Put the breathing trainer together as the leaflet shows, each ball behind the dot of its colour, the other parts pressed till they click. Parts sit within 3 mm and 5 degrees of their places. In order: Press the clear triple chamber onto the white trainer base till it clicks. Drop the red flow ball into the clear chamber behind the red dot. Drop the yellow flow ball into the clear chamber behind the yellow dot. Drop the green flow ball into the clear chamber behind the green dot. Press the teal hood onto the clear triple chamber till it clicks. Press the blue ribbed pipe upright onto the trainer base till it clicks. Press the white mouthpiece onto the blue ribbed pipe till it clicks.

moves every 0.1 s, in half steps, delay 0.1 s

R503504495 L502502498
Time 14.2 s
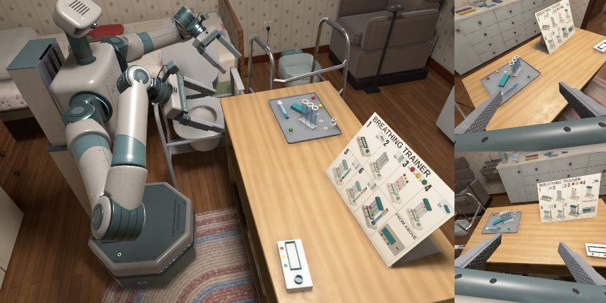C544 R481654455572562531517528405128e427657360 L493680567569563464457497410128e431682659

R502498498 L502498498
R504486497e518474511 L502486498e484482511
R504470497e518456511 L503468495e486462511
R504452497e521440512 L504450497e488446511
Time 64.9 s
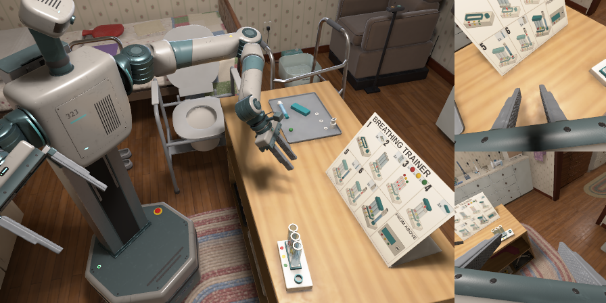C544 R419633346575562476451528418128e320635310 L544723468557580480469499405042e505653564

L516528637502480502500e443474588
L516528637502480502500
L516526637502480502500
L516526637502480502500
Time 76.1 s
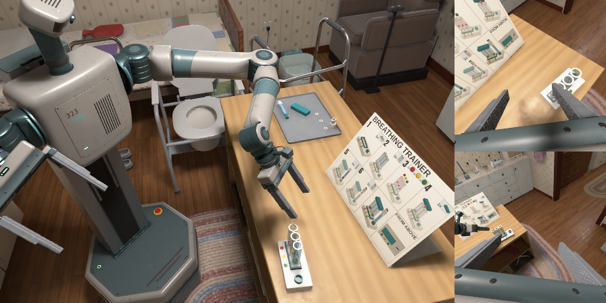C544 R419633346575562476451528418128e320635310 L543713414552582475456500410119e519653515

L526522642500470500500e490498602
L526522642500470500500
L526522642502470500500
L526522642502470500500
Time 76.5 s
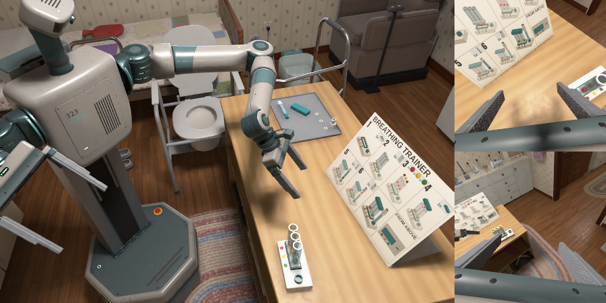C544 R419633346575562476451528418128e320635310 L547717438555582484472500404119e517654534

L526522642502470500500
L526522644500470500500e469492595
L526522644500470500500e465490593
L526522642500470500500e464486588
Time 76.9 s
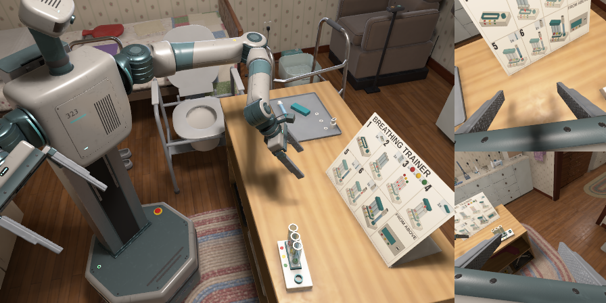C544 R419633346575562476451528418128e320635310 L551720463557582494490500400119e511653551

L526522642500470500500
L526522642500470500500
L524522642500470502500
L524522642500470500500
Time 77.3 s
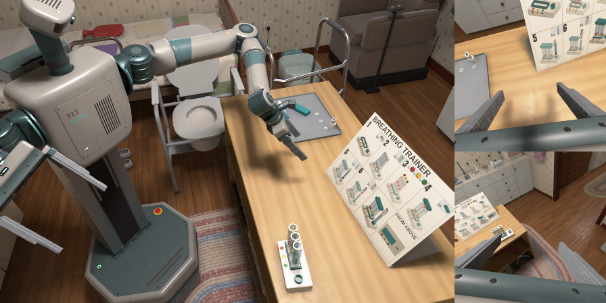C544 R419633346575562476451528418128e320636310 L555724488557582504508500400119e503652567

L524524642502470500500
L524524642502470500500
L524522642500470500500
L524522642500470500500
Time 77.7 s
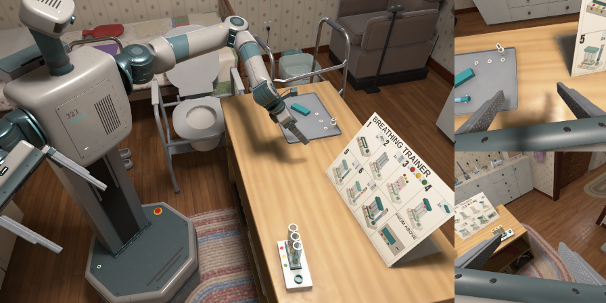C544 R419633346575562476451528418128e320636310 L560728516555582516529500404119e494649579

L524522642500470500500
L524522640500470500500
L524522642500470500500
L524524640500470500500
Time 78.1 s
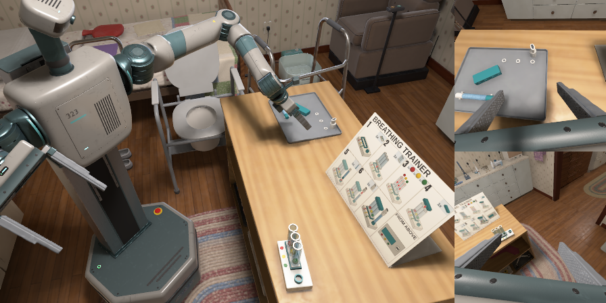C544 R419633346575562476451528418128e320636310 L563730537552582525543500410119e486646588

L522524641502470500500
L522524641502470500500
L522526637500470500500
L522534619500474500500
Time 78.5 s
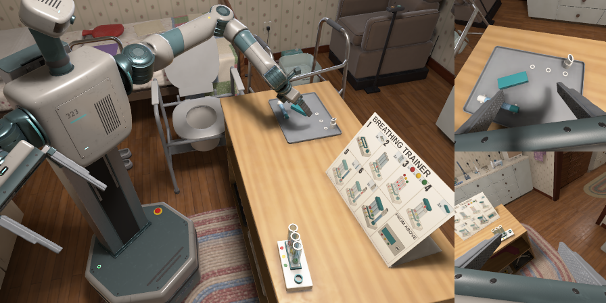C544 R419633346575562476451528418128e320636310 L567735565545582535561500421119e481644592

L521546595500480500500
L517546560
L514540534
L509526513
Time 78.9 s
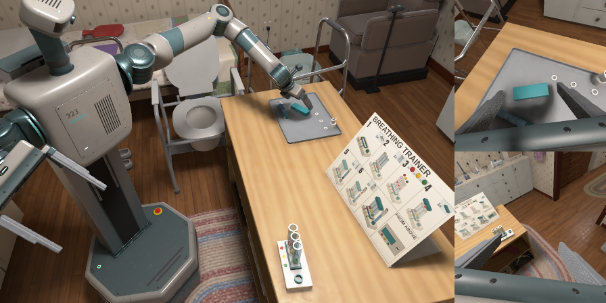C544 R419633346575562476451528418128e320636310 L570742575543582538566500425119e482644592

hold
hold
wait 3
L502506498
L504508498
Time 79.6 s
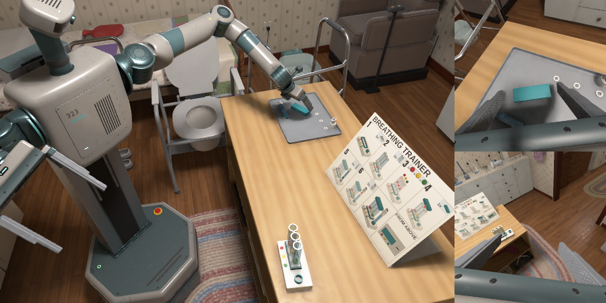C544 R419633346575562476451528418128e320636310 L570742575543582538566500425119e482645592

L504508498
hold
hold
hold
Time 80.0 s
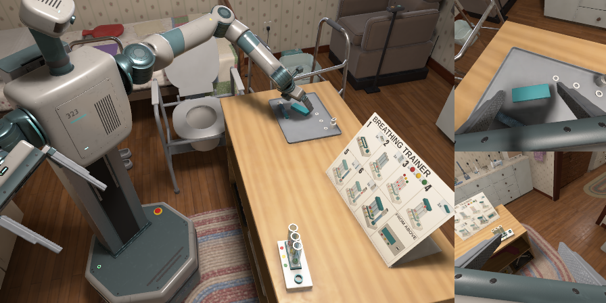C544 R419633346575562476451528418128e320636310 L570743575543582538566500425119e482645591

L502512502
L504520504500498500500
L507534507
L509542507
L509540507
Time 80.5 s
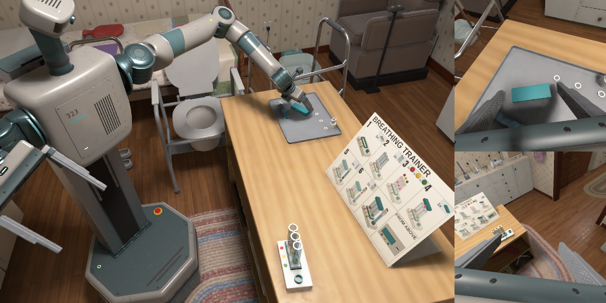C544 R419633346575562476451528418128e320636310 L571746576543582538567500425119e484647590

L507532507
L505520505
hold
hold
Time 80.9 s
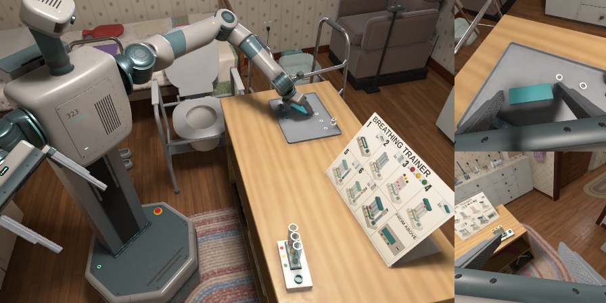C544 R419633346575562476451528418128e320636310 L572751577543582538567500425119e485648589

L502504500500500500463
hold
hold
hold
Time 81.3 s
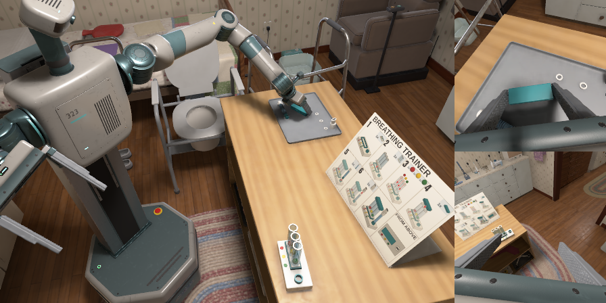C544 R419633346575562476451528418128e320636310 L572751577543582538567500425093e485648589

hold
L502496502
L502488502
L502472500
L500462500
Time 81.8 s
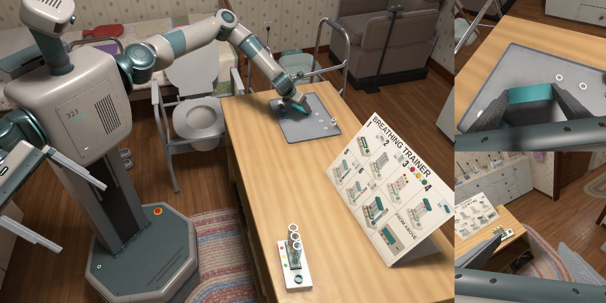C544 R419633346575562476451528418128e320636310 L572749577543582538567500425093e485647589

L500462502
L502472502
hold
hold
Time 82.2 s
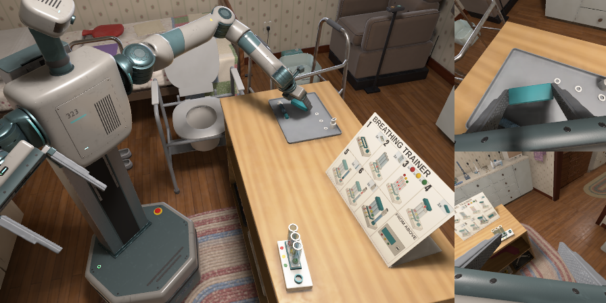C544 R419633346575562476451528418128e320636310 L572743577543582538567500425093e483645591

L502502500
hold
hold
hold
L502494500
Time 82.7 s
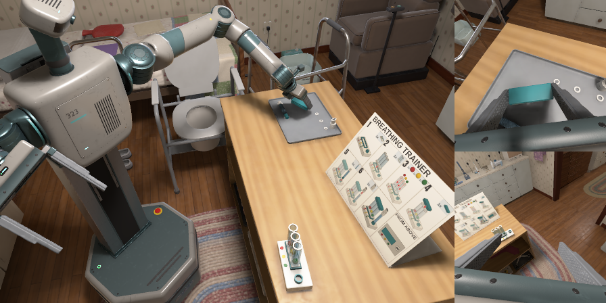C544 R419633346575562476451528418128e320636310 L572742576543582538567500425093e483645591

L501482494
L496472469500504502500
L491470441500506502500
L485474408500510500500
